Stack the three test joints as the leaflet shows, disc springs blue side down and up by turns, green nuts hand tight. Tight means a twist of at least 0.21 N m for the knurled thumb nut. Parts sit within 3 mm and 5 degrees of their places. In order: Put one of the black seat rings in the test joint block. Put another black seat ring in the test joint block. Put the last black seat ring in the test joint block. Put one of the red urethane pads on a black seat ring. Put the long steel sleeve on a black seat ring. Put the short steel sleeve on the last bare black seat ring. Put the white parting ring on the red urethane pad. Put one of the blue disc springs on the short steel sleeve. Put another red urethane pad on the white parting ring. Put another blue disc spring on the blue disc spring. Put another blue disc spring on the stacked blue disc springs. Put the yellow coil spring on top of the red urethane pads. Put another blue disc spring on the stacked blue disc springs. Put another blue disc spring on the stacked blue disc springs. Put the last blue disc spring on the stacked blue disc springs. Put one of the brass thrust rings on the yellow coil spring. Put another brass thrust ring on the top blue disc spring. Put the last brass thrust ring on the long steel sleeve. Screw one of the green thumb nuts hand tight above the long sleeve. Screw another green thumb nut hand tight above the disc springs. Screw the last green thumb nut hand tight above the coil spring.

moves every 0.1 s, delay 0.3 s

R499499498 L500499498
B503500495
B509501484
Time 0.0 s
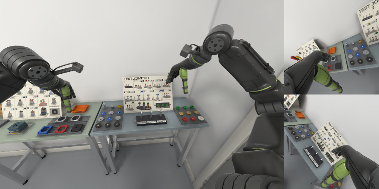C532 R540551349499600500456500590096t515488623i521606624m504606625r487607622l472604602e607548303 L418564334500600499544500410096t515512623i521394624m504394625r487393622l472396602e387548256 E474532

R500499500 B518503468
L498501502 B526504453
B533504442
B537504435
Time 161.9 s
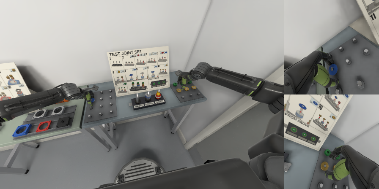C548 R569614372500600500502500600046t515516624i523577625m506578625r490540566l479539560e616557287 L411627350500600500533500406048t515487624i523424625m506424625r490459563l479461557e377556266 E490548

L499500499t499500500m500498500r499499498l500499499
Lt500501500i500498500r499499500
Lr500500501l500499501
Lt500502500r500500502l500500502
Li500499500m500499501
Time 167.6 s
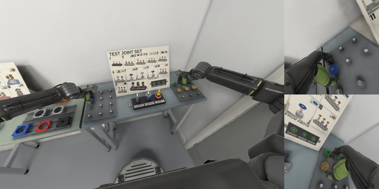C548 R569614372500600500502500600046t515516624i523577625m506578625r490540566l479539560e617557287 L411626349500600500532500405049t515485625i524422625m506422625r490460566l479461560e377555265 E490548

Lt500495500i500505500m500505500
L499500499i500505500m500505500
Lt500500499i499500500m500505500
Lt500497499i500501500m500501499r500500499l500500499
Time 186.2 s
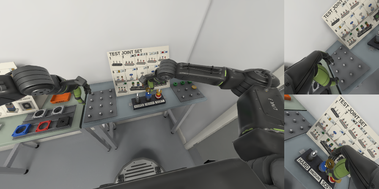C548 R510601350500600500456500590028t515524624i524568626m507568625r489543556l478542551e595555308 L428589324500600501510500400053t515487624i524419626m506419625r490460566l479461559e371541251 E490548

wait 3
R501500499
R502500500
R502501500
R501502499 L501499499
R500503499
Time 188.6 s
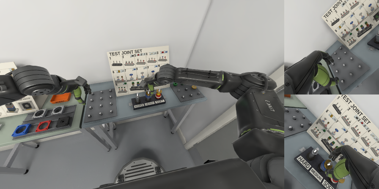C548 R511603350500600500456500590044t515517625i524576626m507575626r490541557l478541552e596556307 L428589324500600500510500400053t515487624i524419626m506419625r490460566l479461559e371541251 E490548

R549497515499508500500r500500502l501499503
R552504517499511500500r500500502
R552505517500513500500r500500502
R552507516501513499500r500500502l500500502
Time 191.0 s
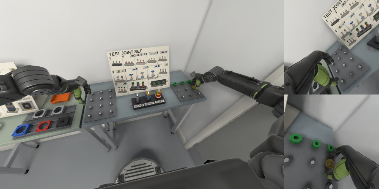C548 R600625379500600500520500598046t515516624i524578626m507577625r490540566l479539559e618559284 L428589324500600501510500400053t515487624i524419626m506419625r490460566l479461559e370541251 E490548

hold
R499498499
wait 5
Rt500505500i499493500m500495500
hold
Rt500505500i500493500m500495500
Rt500504500i500493500m500495500
Rt500504500i500493500m500495500
Rt500504500i500493500m500494500
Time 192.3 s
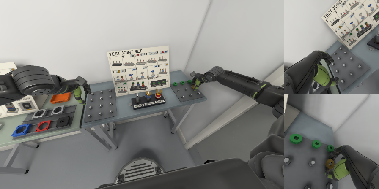C548 R600625379500600500520500598037t515520624i523572626m507573625r490540566l479539559e618559284 L428589324500600501510500400053t515487624i524419626m506419625r490460566l479461559e370541251 E490548

Rt500499500i500498499m500494500
Rt500502500i500496499m500499500
Rt500508498i499493498m500497498r500500499
Rt501515497i499491498m499496498r500500497l501501498
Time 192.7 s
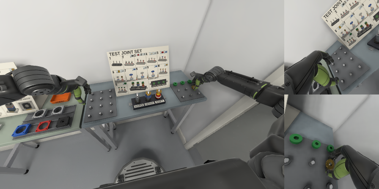C548 R600625380500600500520500598030t515522625i524567626m507568626r490540566l479539559e618559284 L428589324500600501510500400053t515487624i524419626m506419625r490460566l479461559e370541251 E490548

Rt501517496i498490497m499494497
Rr500500497l501501497
R500492499i498490497m500493497r500500497
R500481499m500493498l500500498
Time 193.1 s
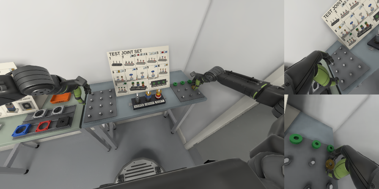C548 R600625379500600500519500598028t515523624i524566626m506567625r490540564l479539558e618559284 L428589324500600501510500400053t515487624i524419626m506419625r490460566l479461559e370541251 E490548

R499467499r500500497l500500498
R496455498
R485454495r500501497l500501498
R470463490
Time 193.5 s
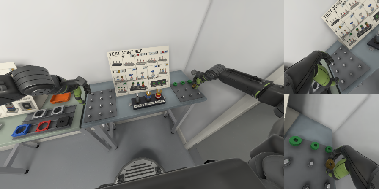C548 R600618379500600500520500598028t515523624i524566626m506567625r490540561l479540555e619557283 L428589324500600500510500400053t515487624i524419626m506419625r490460566l479461559e370541251 E490548

R456476486500497500500r500501498l500501498
R448487484500493500500
R446493482500489500500r500501498l500501498e495498508
R446494482500488501500e495496508
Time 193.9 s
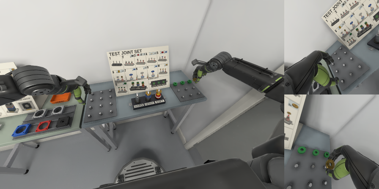C548 R588603376500600500518500598028t515523624i524566626m506567625r490541558l478541553e619554283 L428589324500600501510501400053t515487624i524419626m506419625r490460566l479461559e370541251 E490548

R446494482500488501500
R446494482499488500500
R446495482499488500500
R446494482500488500500
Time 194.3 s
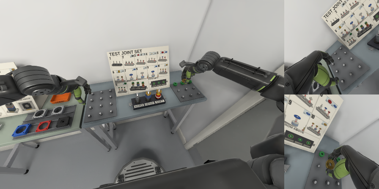C548 R565600369500600501501499600028t515523624i524566626m506567625r490542556l478542551e617553287 L428590324500600501510500400053t515487624i524419626m506419625r490460566l479461559e370541251 E490548

R447495482500488500500e483497520
R447494482500488501500
R447494482500488501500
R446494481500488500500
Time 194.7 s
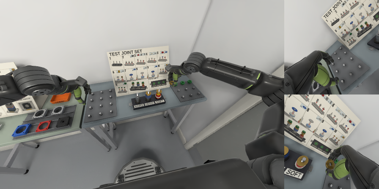C548 R542598361501600500483500599028t515523624i524566626m506567625r490542556l478542551e611553295 L428589324500600500510500400053t515487624i524419626m506419625r490460566l479461559e370541251 E490548

R446495482500488500500
R446494482500488501500e468496523
R447495482500490501500
R448495482500494500500
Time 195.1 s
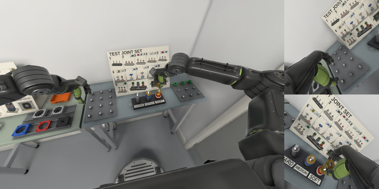C548 R519596354500600500466500594028t515523624i524566626m506567625r490542556l478542551e600553305 L428589324500600501510500400053t515487624i524419626m506419625r490460566l479461559e371541251 E490548

R456502484
R469512489
R484517494500500501500
R495512497
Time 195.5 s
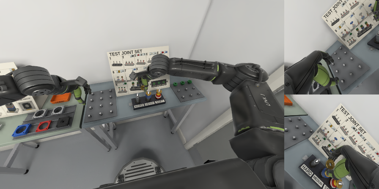C548 R497596347501600500457500590028t515523624i524566626m506567625r490542556l478542551e584552314 L429590324500600501510500400053t515487624i524419626m506419625r490460566l479461559e371541251 E490548

R500505498
hold
hold
hold
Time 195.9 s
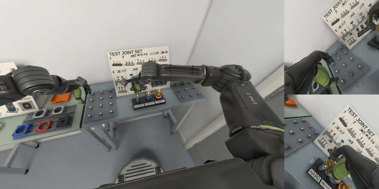C548 R492601346500600500457500590028t515523624i524566626m506567625r490542556l478542551e580556315 L429590324500600501510500400053t515487624i524419626m506419625r490460566l479461559e371541251 E490548

hold
hold
R503499500
hold
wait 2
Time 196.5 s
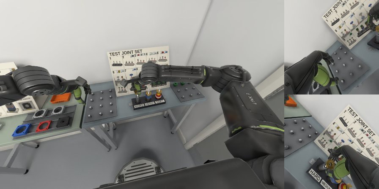C548 R493602346500600500457500590028t515523624i524566626m506567625r490542556l478542551e581556315 L429590324500600501510501400053t515487624i524419626m506419625r490460566l479461559e371541251 E490548

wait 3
R500500499
R499501500
R500502500
R501502499e500498500
R501502499
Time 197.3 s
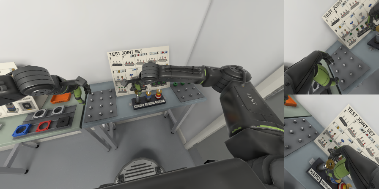C548 R492602346500600500457500590028t515523624i524566626m506567625r490542556l478542551e580556315 L429590324500600501510501400053t515487624i524419626m506419625r490460566l479461559e371541251 E490548

R501504500
R501513499
R501518499
R501513499
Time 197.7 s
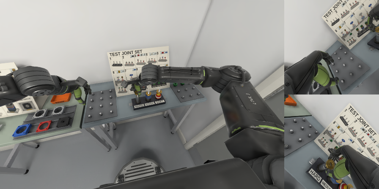C548 R492604346500600500457500590028t515523624i524566626m506567625r490542556l478542551e580557315 L429590324500600501510501400053t515487624i524419626m506419625r490460566l479461559e371541251 E490548

hold
hold
hold
R501499499t501508499i499495499m500497499
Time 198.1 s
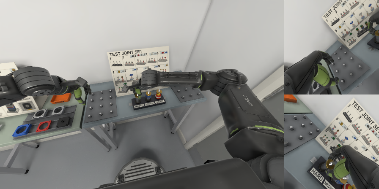C548 R493610346500600500457500590028t515523624i524566626m506567625r490542556l478542551e580560315 L429590324500600501510500400053t515487624i524419626m506419625r490460566l479461559e371541251 E490548

R501500499t500501500i500499500m500499500
Rt500498500i500502500m500502500
R501496499t500496500i500504500m500504500
R501483499t500493500i500511500m500509500r500499502l500499501
R503471501t500495500i500510500r500497503l501497503
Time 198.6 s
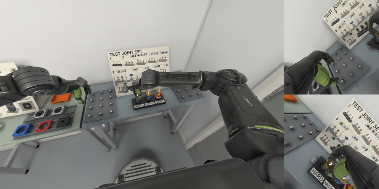C548 R493610346500600500457500590031t515522625i524567626m506568626r490542556l478542551e580560315 L429590324500600501510501400053t515487624i524419626m506419625r490460566l479461559e371541251 E490548

R514468505t500499500i500506500m500504500r500499506l501498505
R528472511500501500500l500499503e522483492
R542484517500506500500i500499500r500500503l500500502
R550496520500511500500r500500502l500500502
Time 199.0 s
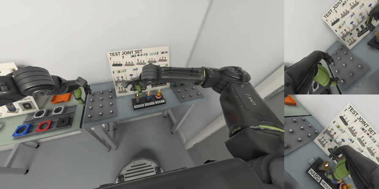C548 R495600347500600500457500590045t515516625i524577626m506576626r490540559l479539554e583555315 L429590324500600501510501400053t515487624i524419626m506419625r490460566l479461559e371541251 E490548

R552501521500514500500r500500502
R552502522500514500500r500500502
R552502522500514500500r500500502l500500502e524498483
R552503521500515499500r500500502
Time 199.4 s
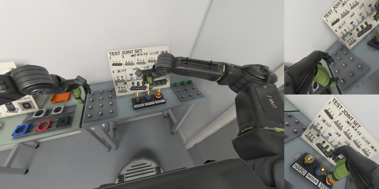C548 R514596355500600500470500595043t515518625i524576626m506576625r490540563l478539557e595552308 L428589324500600501510501400053t515487624i524419626m506419625r490460566l479461559e371541251 E490548

R551505520500515499500
R551509520500514500500l501500501
R550512521500514500500
R548515522500514500500
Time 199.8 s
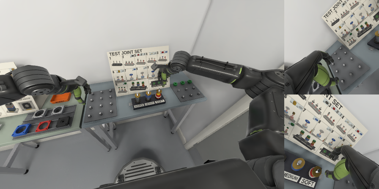C548 R537598365500600500491500600043t515518625i524576626m506576625r490540566l478539559e605553300 L428589324500600501510501400053t515487624i524419626m506419625r490460566l479461559e371541251 E490548

R544518526501514499500e504503496
R539521530501513499500
R526525531500508500500
R514530528500503500500
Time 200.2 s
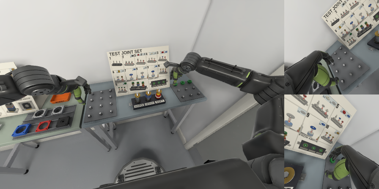C548 R557605375500600500512500599043t515518625i524576626m506576625r490540566l479539559e609555296 L428589324500600501510501400053t515487624i524419626m506419625r490460566l479461559e370541251 E490548

R506531518
R502528507
R499518501
R499508499
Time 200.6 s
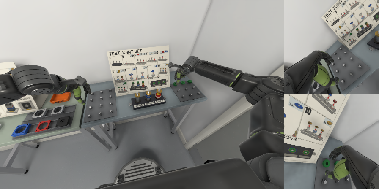C548 R566617386500600499520501598043t515518625i524576626m506576625r490540566l479539559e605559299 L428589324500600500510500400053t515487624i524419626m506419625r490460566l479461559e370541251 E490548

R499502499
hold
hold
hold
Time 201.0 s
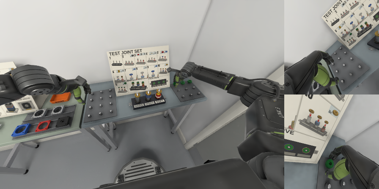C548 R566623387500600500519500598043t515518625i524576626m506576625r490540566l479539559e604562300 L428589324500600501510501400053t515487624i524419626m506419625r490460566l479461559e370541251 E490548

hold
hold
R499498499
R498498499
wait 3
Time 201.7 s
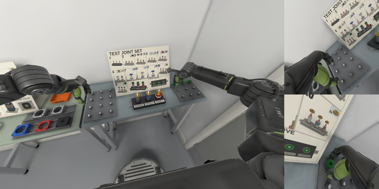C548 R565623387500600500519500598043t515518625i524576626m506576625r490540566l479539559e604562300 L428589324500600501510500400053t515487624i524419626m506419625r490460566l479461559e370541251 E490548

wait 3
Rt500506500i500493500m500495500
hold
Ri500493499m500495500
Rt500505500i500492500m500495500
Rt500505500i500493500m500495500
Rt500505500i500494500m500495500
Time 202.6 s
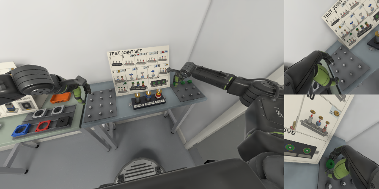C548 R565623387500600500519500598033t515522625i524570626m506571625r490540566l479539559e604562300 L428589324500600501510500400053t515487624i524419626m506419625r490460566l479461559e370541251 E490548

Rt500500499i500499499m500495500
Rt501505499i499495499m500498499
Rt501511497i499493498m500497498r500500498l500500499
Rt501516497i499491498m500496498r500500497l500500497
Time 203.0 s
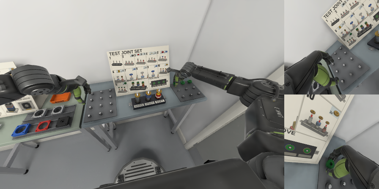C548 R565622387500600500519500598026t515525625i524565626m506567626r490540566l479539559e604562300 L428589324500600501510500400053t515487624i524419626m506419625r490460566l479461559e370541251 E490548

R500492498m500495498
R500481498r500500497
R500468499t502514496i498491497m500493497r500500497l501501498
R500456498t502515496l501501498e503483499
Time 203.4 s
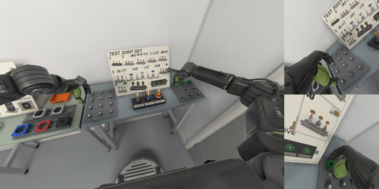C548 R565622387500600500519500598024t514526624i525564626m506566625r490540564l479539557e604561300 L428589324500600501510500400053t515487624i524419626m506419625r490460566l479461559e370541251 E490548

R497452490500499500500r500500497l501501498e507480495
R492456477500496500500l500500498e512482490
R481468467500492500500t503516496m499494498r500500497l500500498
R468480464500488500500
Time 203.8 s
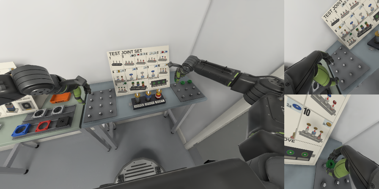C548 R565608386500600500519500598024t514526625i524564626m507566625r491540561l479540555e607555299 L428589324500600501510501400053t515487624i524419626m506419625r490460566l479461559e370541251 E490548

R457489467500486500500r499501498l500501498
R451495473499486500500
R448497476499485500500
R448497477499485500500r500502499l500501499e485497515
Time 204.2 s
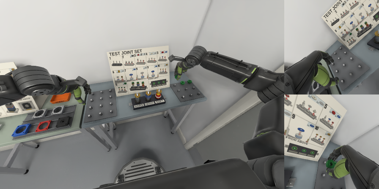C548 R555597373500600501506499600024t515526625i524564626m506566625r491540558l479540552e610552296 L428589324500600501510501400053t515487624i524419626m506419625r490460566l479461559e370541251 E490548

R449496476500486500500e481496516
R448496476500486500500e478498518
R448496477500486501500e476499518
R448496477500485501500e474499518
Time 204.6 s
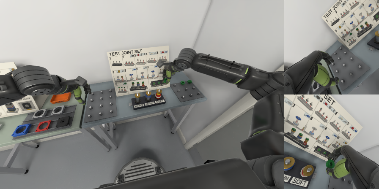C548 R533595363500600500484500599024t515526625i524564626m506566625r490542556l478542551e603552302 L428589324500600500510500400053t515487624i524419626m506419625r490460566l479461559e371541251 E490548

R449497477500487500500e471498518
R450497477500490500500
R456502480500494501500
R468512484
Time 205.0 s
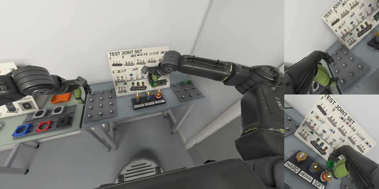C548 R510595353500600500463500593024t515526625i524564626m506566625r490542556l478542551e592551310 L428590324500600501510501400053t515487624i524419626m506419625r490460566l479461559e371541251 E490548

R482516490
R493511496
R500505499
hold
